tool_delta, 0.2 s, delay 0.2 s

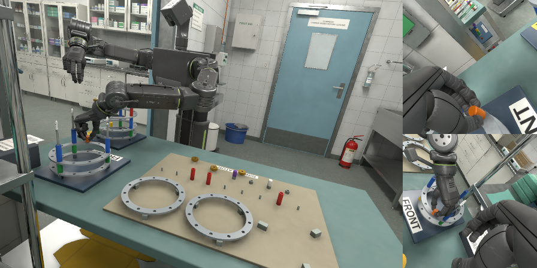R -440 140 860, 0 100 0, 19 0 -98, 30, tips 13 18 105, 19 60 106, 6 61 105, -9 34 55, -18 33 50. L -354 312 729, -10 100 2, 98 10 -16, 6, tips 13 -30 104, 20 -50 105, 5 -47 105, -8 -36 47, -18 -35 43. Base. Camera 400, 4 33 94, 99 -13 0

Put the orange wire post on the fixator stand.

R500500500t500500500i500501499m500500501r500500500l500500500 L500501502500500500494t501491497i499505498m500504498r500501501l500500500 B500500500
